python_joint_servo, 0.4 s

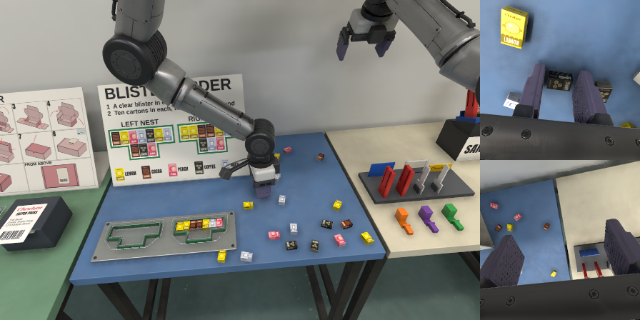R joints -24 3 -23 138 -15 -94 17, 269 -135 324, 37 0 -93, 0 -100 0, 94. L joints 17 30 -106 88 10 -55 16, 100 150 17, 0 0 -100, 99 13 0, 35. Torso joints 671. Base. Camera -456 207 576, 78 0 -63, -6 -100 -6
right.servo_j([-0.418, 0.047, -0.404, 2.412, -0.258, -1.641, 0.300])
right.gripper.move(0.094)
left.servo_j([0.294, 0.528, -1.855, 1.533, 0.175, -0.956, 0.278])
left.gripper.move(0.035)
torso.move(0.671)
base.move(0.000, 0.000, 0.000)

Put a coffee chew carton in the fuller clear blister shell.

left.servo_j([0.294, 0.527, -1.854, 1.531, 0.175, -0.954, 0.278])
left.gripper.move(0.021)
